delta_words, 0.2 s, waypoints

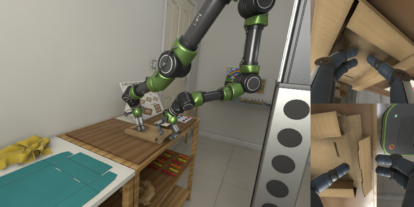R 84 388 912, -8 100 4, 86 9 -51, 44, tips 0 -31 130, 12 30 131, -12 30 131. L -53 381 994, 30 95 -3, 3 3 100, 16, tips 0 17 145, 12 -16 146, -12 -16 146. Base. Camera 1195, 1 22 98, 100 -6 0

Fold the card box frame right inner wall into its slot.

R left 2 down 3 away 1 tipaway 0 close 1t500500500i500500500m500500500 L right 2 down 11 near 2 tipaway 1 cw 1 close 1t500500500i500501503m500500500 B500500500
